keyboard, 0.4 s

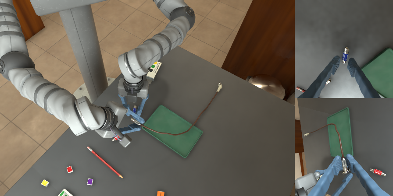R -18 722 333, 54 79 29, -45 56 -70, 11. L -37 806 421, -2 99 -14, 99 1 -10, 21. Camera 834, 2 86 51, 100 -2 0

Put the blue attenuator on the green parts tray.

R> x11 L> f9
